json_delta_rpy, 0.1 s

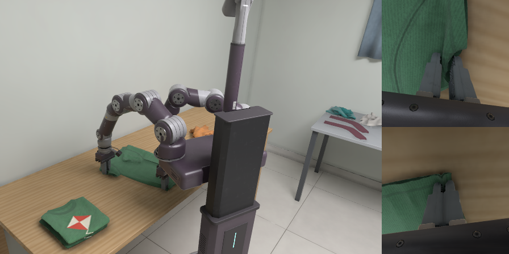R 230 117 14, 0 0 -100, -46 89 0, 4. L 496 342 14, 0 0 -100, -45 89 0, 17. Base. Camera -889 702 920, 77 -49 -41, -51 -86 7

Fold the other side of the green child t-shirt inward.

{"right": {"grip": 0.01}, "left": {"grip": 0.11}}
